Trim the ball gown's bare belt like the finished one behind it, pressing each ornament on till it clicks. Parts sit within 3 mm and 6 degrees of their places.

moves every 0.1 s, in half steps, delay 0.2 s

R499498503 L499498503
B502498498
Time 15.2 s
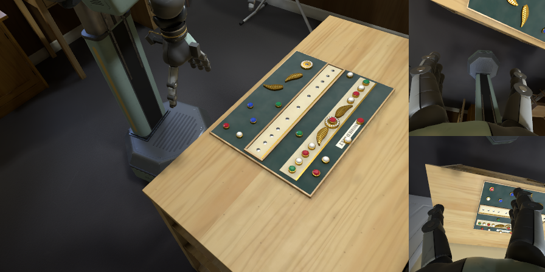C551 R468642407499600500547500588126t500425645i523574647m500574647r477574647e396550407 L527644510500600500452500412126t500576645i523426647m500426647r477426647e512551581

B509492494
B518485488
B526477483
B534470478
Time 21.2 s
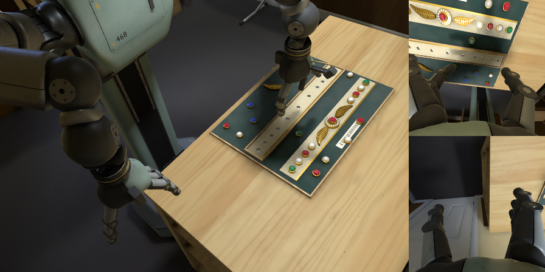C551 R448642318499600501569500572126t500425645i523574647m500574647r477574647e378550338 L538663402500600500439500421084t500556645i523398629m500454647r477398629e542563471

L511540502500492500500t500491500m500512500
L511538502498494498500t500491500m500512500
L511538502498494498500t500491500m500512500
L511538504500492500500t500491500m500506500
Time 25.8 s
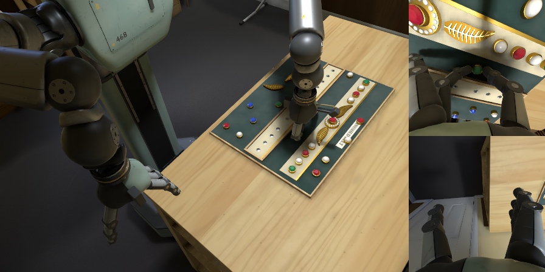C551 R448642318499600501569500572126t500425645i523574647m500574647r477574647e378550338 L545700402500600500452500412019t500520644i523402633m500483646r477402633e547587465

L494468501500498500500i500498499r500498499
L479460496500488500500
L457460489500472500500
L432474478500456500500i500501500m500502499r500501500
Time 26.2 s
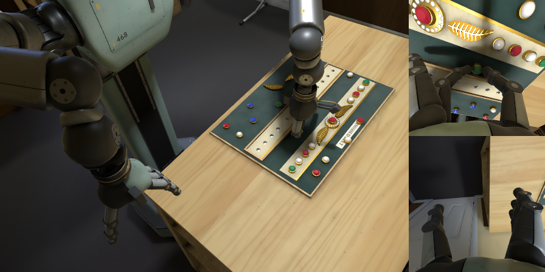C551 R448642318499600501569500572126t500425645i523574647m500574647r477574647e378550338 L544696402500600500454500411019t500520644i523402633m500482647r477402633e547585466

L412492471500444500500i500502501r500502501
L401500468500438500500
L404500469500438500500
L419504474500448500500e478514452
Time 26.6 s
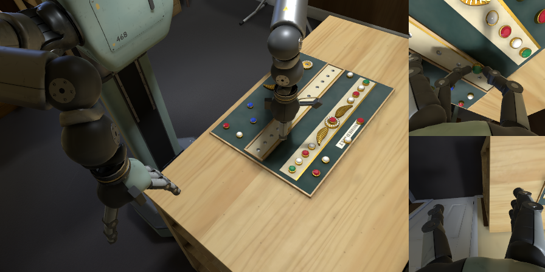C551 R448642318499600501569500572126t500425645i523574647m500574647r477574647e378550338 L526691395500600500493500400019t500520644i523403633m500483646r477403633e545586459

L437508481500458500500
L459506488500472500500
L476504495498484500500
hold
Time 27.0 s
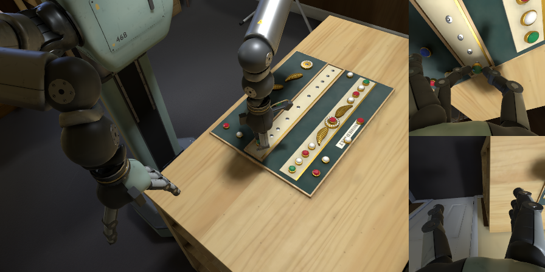C551 R448642318499600501569500572126t500425645i523574647m500574647r477574647e378550338 L511693391500600501525500403019t500520644i523403633m500483646r477403633e540589450

hold
L500498502500500500500
hold
hold
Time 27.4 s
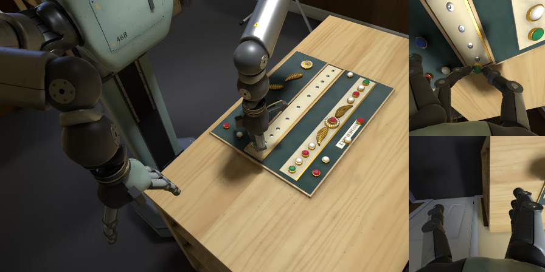C551 R448642318499600501569500572126t500425645i523574647m500574647r477574647e378550338 L510693390500600500528500404019t500520644i523403633m500483646r477403633e540589450

hold
hold
L508514507
L512528508500498500500
L509526504
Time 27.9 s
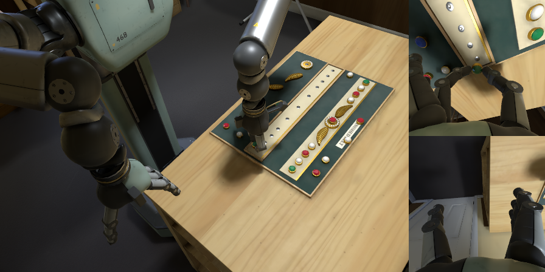C551 R448642318499600501569500572126t500425645i523574647m500574647r477574647e378550338 L510693390500600500528500404019t500520644i523403633m500483646r477403633e540590450

L502516502
L498510502
hold
Lt500499500
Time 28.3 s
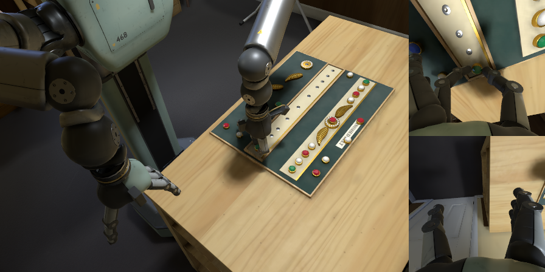C551 R448642318499600501569500572126t500425645i523574647m500574647r477574647e378550338 L512698391500600500529500404019t500520644i523403633m500483646r477403633e540593450

hold
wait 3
Lm500501500
L501498504t500500499m500501500
Lt500501500m500499500
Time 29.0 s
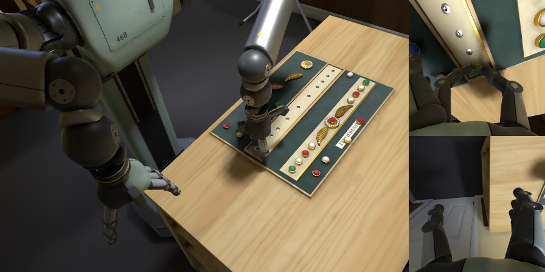C551 R448642318499600501569500572126t500425645i523574647m500574647r477574647e378550338 L512699391500600500529500404019t500519645i523403633m500483646r477403633e540593450

Lm500499500
Lt500502500m500498500
L498496502i500494496m500501500r500494496
L498484502m500504500
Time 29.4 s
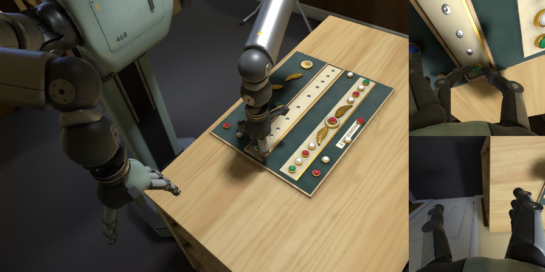C551 R448642318499600501569500572126t500425645i523574647m500574647r477574647e378550338 L512699391500600500529500404021t500520644i523403633m500482646r477403633e541593450

L500472502
L501478504m500504500
L499492506t500501500m500504500
Lm500504500
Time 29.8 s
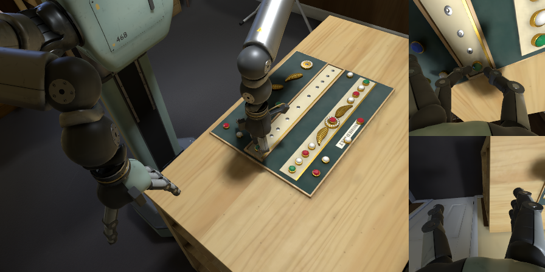C551 R448642318499600501569500572126t500425645i523574647m500574647r477574647e378550338 L512695391500600500529500404019t500522644i523397629m500485646r477397629e541591451

Lt500494498i500501501m500510496r500501501
Lt500478491i500504503m500531482r500504503
L500502502t500499501i500500499m500501501r500500499
L500512502t500501503i500499499m500492505r500499499
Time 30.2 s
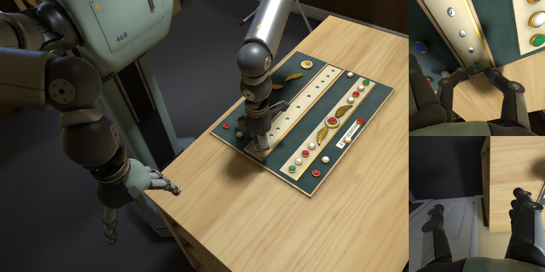C551 R448642318499600501569500572126t500425645i523574647m500574647r477574647e378550338 L512695391500600500529500404010t500520644i523398629m500493644r477398629e541591451

L498522502t500501503
L499530504t500498501
L499540504t500496500
L500536500t500497499m500495504
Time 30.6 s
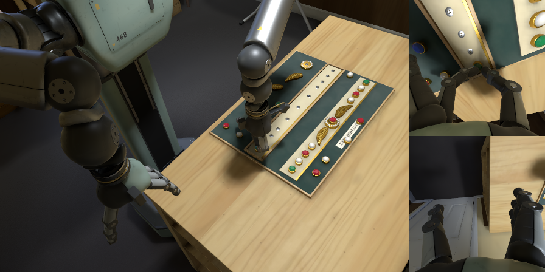C551 R448641318499600501569500572126t500425645i523574647m500574647r477574647e378550338 L512697391500600500529500404002t500517645i523397629m500497642r477397629e541592451

Lt500495498i500503502m500498504r500503502
L500534502i500504503r500504503
Li500504503r500504503
L500530502i500502502m500499505r500502502
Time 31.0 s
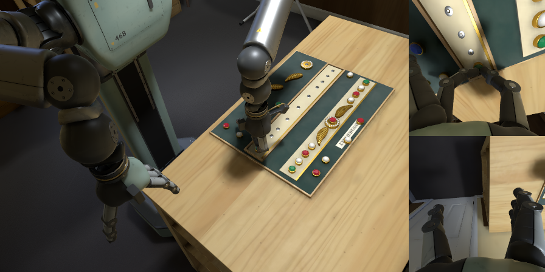C551 R448641318499600500569500572126t500425645i523574647m500574647r477574647e379550338 L512698391501600499529499404001t500515644i523399630m500497639r477399630e541593451

L500516502t500499500i500500501m500495506r500500501
L500502502t500505501i500498498m500487508r500498498
L498488502t500508501i500497497m500482507r500497497
L503476504500502500500t500509501i500497497m500480507r500497497
L518470500500506500500m500482504
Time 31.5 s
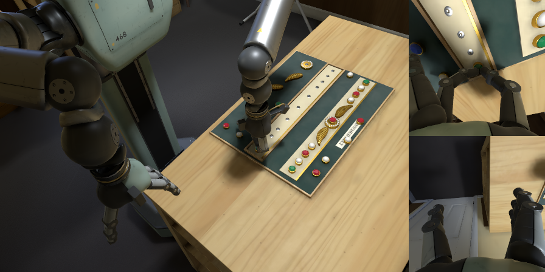C551 R448642318499600501569500572126t500425645i523574647m500574647r477574647e379550338 L512697391500600500529500404004t500517644i523401632m500495641r477401632e541592451

L541470491500512500500m500493501
L570482481500518500500m500499500
L589494475500524500500e497490496
L598500471500526500500e494490491
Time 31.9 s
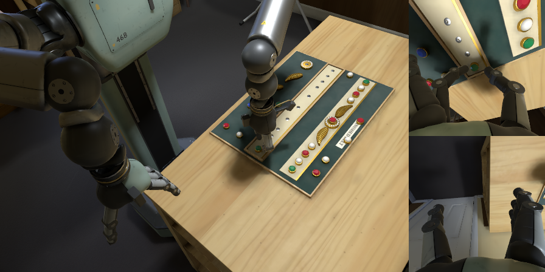C551 R448641318499600501569500572126t500425645i523574647m500574647r477574647e378550338 L518691389500600500522500403031t500524645i523398629m500476647r477398629e541588452

L600500471500526500500e488494480
L599498473500526500500
L597498473498526500500
L581502477498522500500
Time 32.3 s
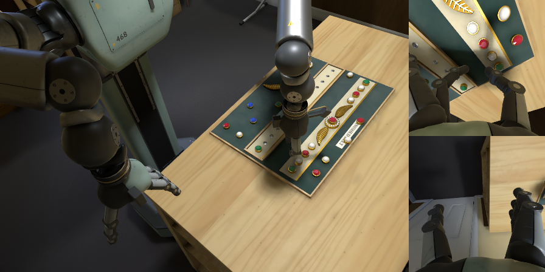C551 R448642318499600501569500572126t500425645i523574647m500574647r477574647e378550338 L537692383500600500506501400030t500524645i523398629m500477647r477398629e540587450

L564504482500518498500
L543502489500512498500
L523500495500506498500
L508500500
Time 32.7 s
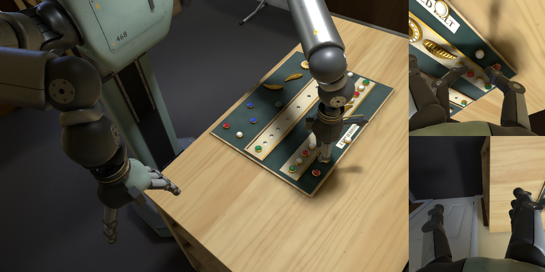C551 R448642318499600501569500572126t500425645i523574647m500574647r477574647e378550338 L556692377499600500489500401030t500525645i523398629m500477647r477398629e536589444

hold
hold
hold
hold
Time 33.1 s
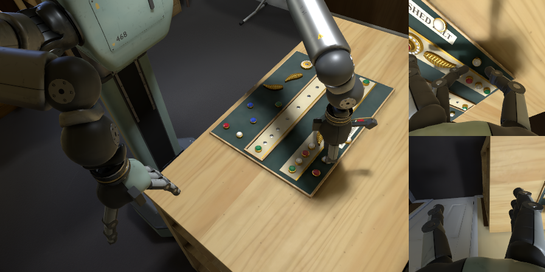C551 R448642318499600501569500572126t500425645i523574647m500574647r477574647e378550338 L559692376500600500486500401030t500525645i523398629m500477647r477398629e535590442

hold
hold
L499500504
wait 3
L501512504500502500500
L501524504
L501528504
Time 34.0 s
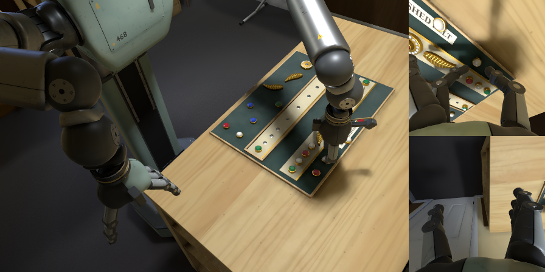C551 R448642318499600501569500572126t500425645i523574647m500574647r477574647e378550338 L559694376500600500485500401030t500525645i523398629m500477647r477398629e535591442

L500526502t500498500m500502500
L498524502t500495500m500505500
L498520502m500505500
L498510502t500495500m500505500
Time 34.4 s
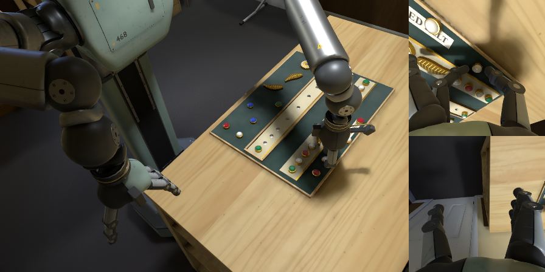C551 R448642318499600501569500572126t500425645i523574647m500574647r477574647e378550338 L559699377500600500485500401028t500524645i523398629m500478647r477398629e534594441

Lt500495500m500505500
Lt500495500m500505500e495518497
Lt500495500m500506500
L500508508t500498499i500500501m500503499r500500501
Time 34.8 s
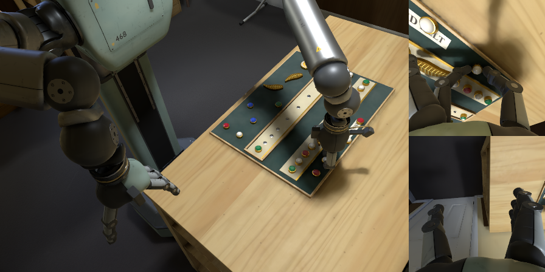C551 R448642318499600501569500572126t500425645i523574647m500574647r477574647e378550338 L559700376500600500485500401020t500520645i523398629m500482647r477398629e534596440

Li500502502r500502502
Li500503503r500503503
Li500504503r500504503
hold
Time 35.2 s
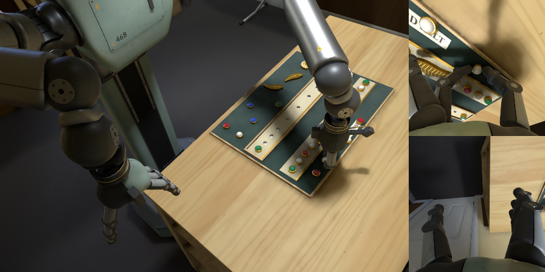C551 R448642318499600501569500572126t500425645i523574647m500574647r477574647e378550338 L559700376500600500485500401019t500520645i523399631m500483647r477399631e534596441

hold
L499500506
L499492506
L499480506i500501501r500501501
L497468507500498500500
L485460517500488500500
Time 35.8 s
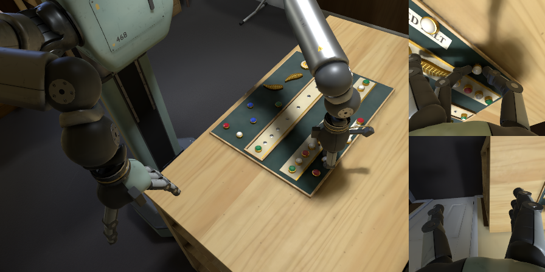C551 R448642318499600501569500572126t500425645i523574647m500574647r477574647e378550338 L559699376500600500485500401019t500520645i523402633m500483647r477402633e534595441

L470460533500474500500
L453474551500460500500
L440490566500448500500
L435498571500442500500
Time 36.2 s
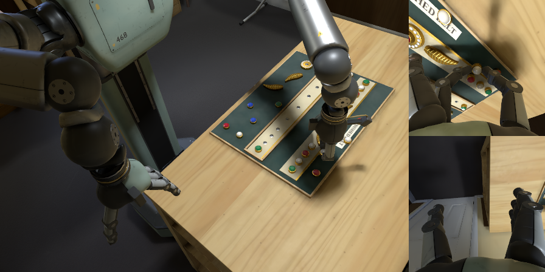C551 R448642318499600501569500572126t500425645i523574647m500574647r477574647e378550338 L555692381500600500499500400019t500520645i523403634m500483647r477403634e540589450

L435500569498442500500
L434500567498442500500e521498551
L436500567500442502500e515494542
L445504557500450502500e511504532
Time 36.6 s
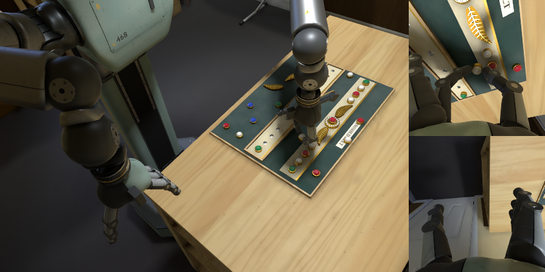C551 R448642318499600501569500572126t500425645i523574647m500574647r477574647e378550338 L541691396501600499541499409019t500520645i523403634m500483647r477403634e548590465

L455510546500460502500
L472508530500474502500
L484504520502486502500
L492500510502494500500
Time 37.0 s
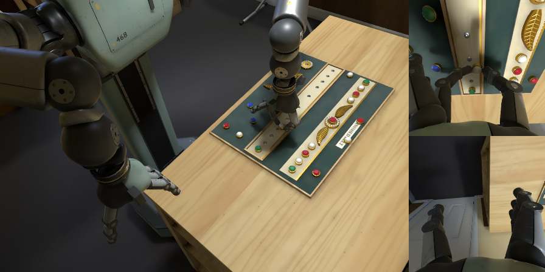C551 R448642318499600501569500572126t500425645i523574647m500574647r477574647e378550338 L531692406500600499567499426019t500520645i523403634m500483647r477403634e550591471

L496498503500498500500
hold
hold
hold
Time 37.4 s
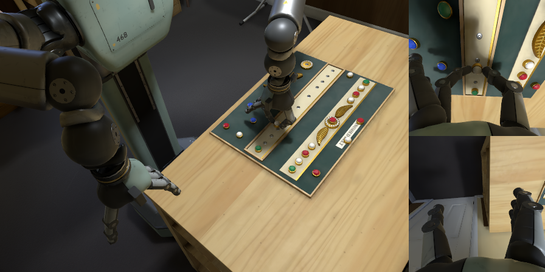C551 R448642318499600501569500572126t500425645i523574647m500574647r477574647e378550338 L528693408500600500572500431019t500520645i523403634m500483647r477403634e550591472

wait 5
L500498500
hold
hold
hold
L503514505
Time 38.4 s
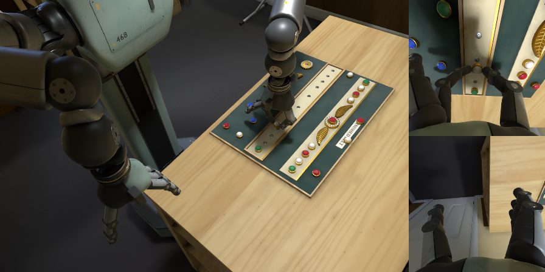C551 R448642318499600501569500572126t500425645i523574647m500574647r477574647e378550338 L529693408500600500572500431019t500520645i523403634m500483647r477403634e550591472

L506528509
L504528509500498500500
L501518504
L498510502
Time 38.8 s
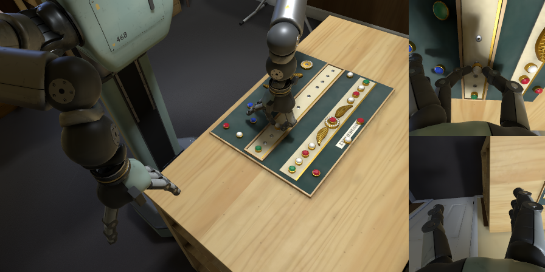C551 R448642318499600501569500572126t500425645i523574647m500574647r477574647e378550338 L530697409500600500572500431019t500520645i523403634m500483647r477403634e550594472

hold
hold
hold
hold
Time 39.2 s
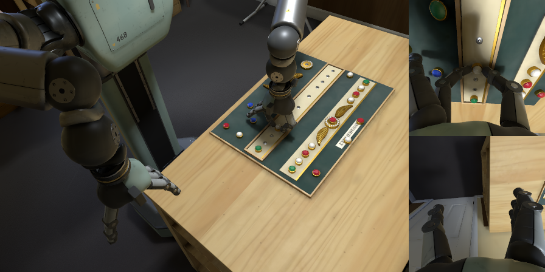C551 R448642318499600501569500572126t500425645i523574647m500574647r477574647e378550338 L529699409500600500573500431018t500519645i523403634m500483647r477403634e550595472

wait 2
Lt500499500m500501500
Lt500499500m500501500
L500498500t500501500m500499500
hold
Lt500502500m500499500
L498496502t500499500i500494495m500501500r500494495
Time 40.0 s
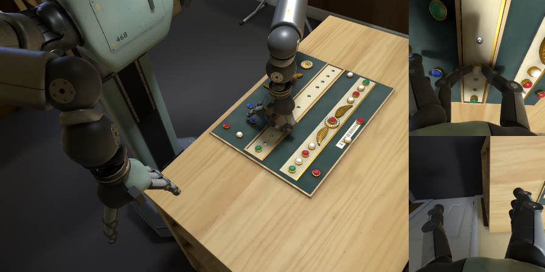C551 R448642318499600501569500572126t500425645i523574647m500574647r477574647e378550338 L530699409500600500573500431020t500519645i523403634m500482647r477403634e550595472

L498482502t500496500
L498470502
L499476504t500496500
L497490507t500496500
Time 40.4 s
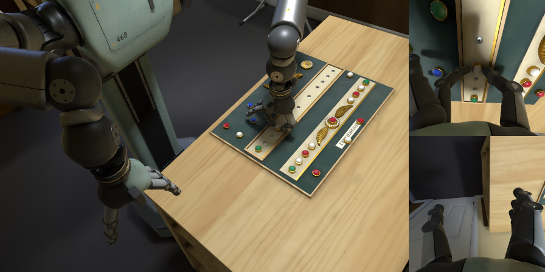C551 R448642318499600501569500572126t500425645i523574647m500574647r477574647e378550338 L529697409500600500573500431020t500519645i523399631m500482647r477399630e550594472

Lt500496500
Lt500496500
Lt500487494i500503502m500523490r500503502
L498502502t500499500i500500501m500502500r500500501
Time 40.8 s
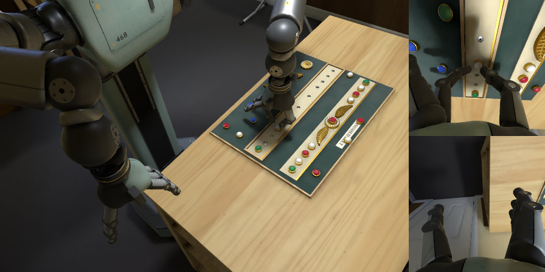C551 R448642318499600501569500572126t500425645i523574647m500574647r477574647e378550338 L529694409500600500573500431014t500514645i523397629m500483647r477397629e550593473

L498512502t500500501m500501501
L500522502t500500501m500500501
L500530502t500485492i500503503m500525486r500503503
L499538504t500486493i500506505m500525486r500506505
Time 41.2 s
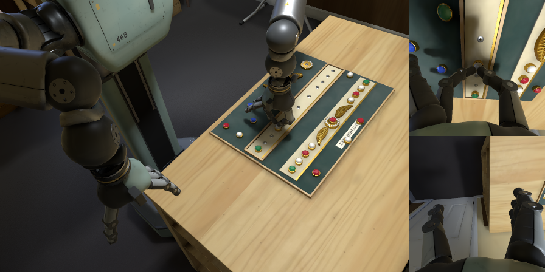C551 R448642318499600501569500572126t500425645i523574647m500574647r477574647e378550338 L529696409500600500573500431004t500510644i523398629m500489646r477398629e550594473

L497536505t500489495i500506505m500522489r500506505
Li500506505m500523489r500506505
Lt500489495i500506505m500524488r500506505
Lt500488495i500506504m500525487r500506504
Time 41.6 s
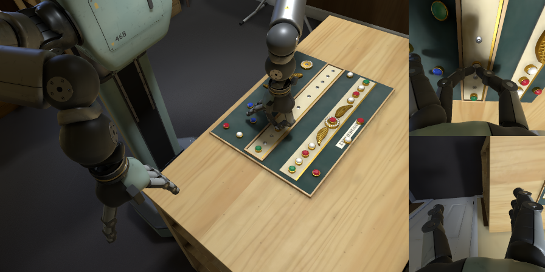C551 R447641318499600500569500572126t500425645i523574647m500574647r477574647e379550338 L530697409501600499573499431001t500507641i523403634m500489645r477403634e550595473

L495532507i500503502r500503502
L495518507t500495498i500499499m500518492r500499499
L495504507t500507502i500492494m500502499r500492494
L495488505t500516504i500489492m500490502r500489492
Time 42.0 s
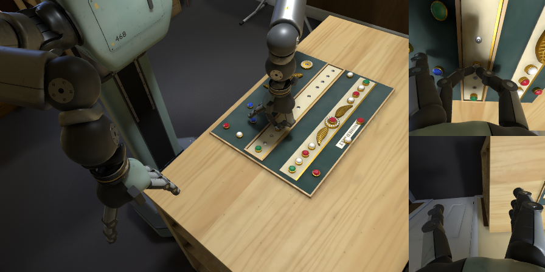C551 R448642318499600501569500572126t500425645i523574647m500574647r477574647e379550338 L530697409501600499573499431001t500507641i523409638m500489645r477409638e550595473

L499474504t500518504m500487502
L516470499500490500500t500515503e500476502
L535474491500478500500t500507501m500494501e497470495
L557486480500466500500i500498498r500498498e496476489
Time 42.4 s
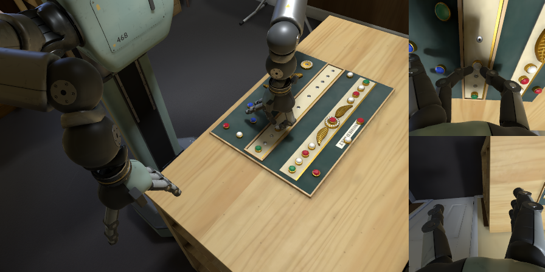C551 R448642318499600501569500572126t500425645i523574647m500574647r477574647e378550338 L530694409500600500573500432022t500520645i523399631m500481646r477399631e550592474

L576496474500458500500e494492483
L584498472500454500500
L582498472500452500500
L584498472498452498500
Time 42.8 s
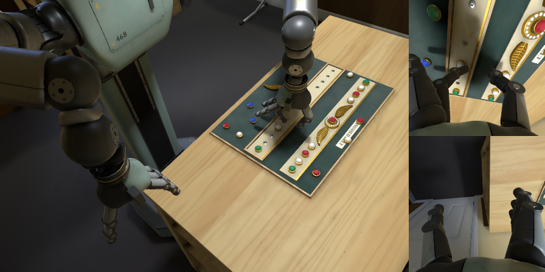C551 R448642318499600501569500572126t500425645i523574647m500574647r477574647e378550338 L544692404500600500589500454030t500525645i523399631m500477647r477399631e549589471

L582498474498452498500
L582498474500452500500
L580500473500454500500
L567504478500460498500
